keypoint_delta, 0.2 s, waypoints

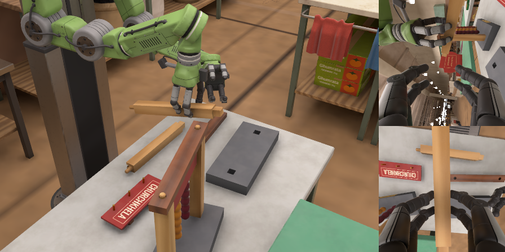R -10 647 981, -3 100 2, 44 0 90, 23, tips 18 -18 146, 18 21 146, -18 21 146, -18 -18 146. L 85 651 1099, 6 -19 -98, 3 98 -19, 51, tips 18 33 147, 18 -34 147, -18 -34 147, -18 34 147. Base. Camera 873, 0 59 81, 100 1 0

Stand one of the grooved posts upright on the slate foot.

R532523535509500523505498493t500528486i500456473m500456473r500542474 L476527517458517501447508497t500500500i500499500m500499500r500501500 B500499500
